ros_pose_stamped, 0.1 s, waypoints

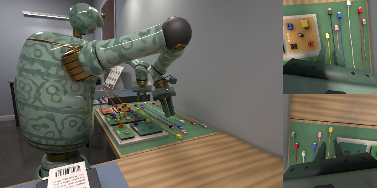R 459 -244 892, 13 -38 -92, -95 -32 0, 25. L 468 81 886, 13 37 -92, 94 -34 0, 25. Base. Camera 48 -824 1121, 41 89 -20, 91 -42 1
right_pose: {position: {x: 0.4589, y: -0.2442, z: 0.8919}, orientation: {x: 0.796, y: -0.571, z: 0.165, w: 0.119}}
right_gripper: {position: 0.0248}
left_pose: {position: {x: 0.4682, y: 0.0807, z: 0.8864}, orientation: {x: -0.802, y: -0.564, z: -0.164, w: 0.114}}
left_gripper: {position: 0.0249}
base: {forward: 0.0000, left: 0.0000, turn_left: 0.000}

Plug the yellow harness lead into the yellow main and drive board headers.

right_pose: {position: {x: 0.4671, y: -0.2635, z: 0.8520}, orientation: {x: 0.687, y: -0.653, z: 0.231, w: 0.221}}
left_pose: {position: {x: 0.4715, y: 0.0976, z: 0.8526}, orientation: {x: -0.694, y: -0.646, z: -0.235, w: 0.213}}
base: {forward: 0.0003, left: -0.0001, turn_left: -0.001}
